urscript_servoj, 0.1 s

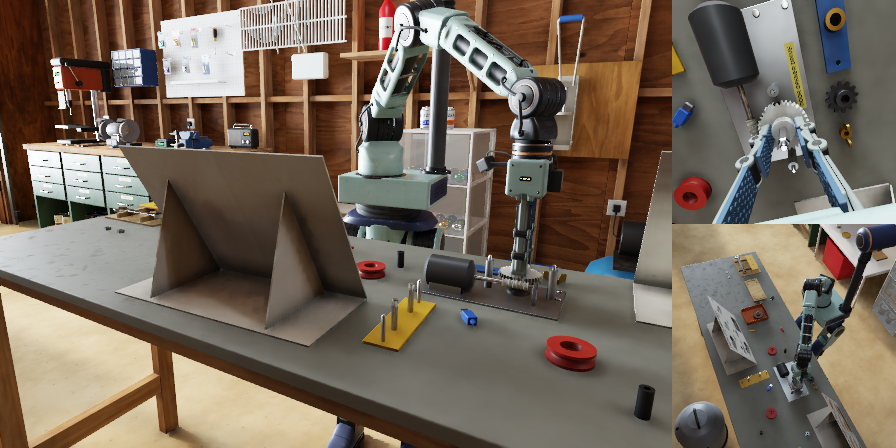R joints -34 48 19 78 -16 57 -30, 444 426 65, 0 1 -100, -100 7 0, 31. Torso joints 366. Base. Camera 1291 471 322, -87 -43 -24, -44 90 0
servoj([-0.5933, 0.8361, 0.3328, 1.3575, -0.2873, 0.9918, -0.5210])
rq_move(198)
set_torso([0.366])
set_base([0.000, 0.000, 0.0000])

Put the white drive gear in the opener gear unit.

servoj([-0.5987, 0.8378, 0.3277, 1.3559, -0.2923, 0.9937, -0.5168])
rq_move(176)
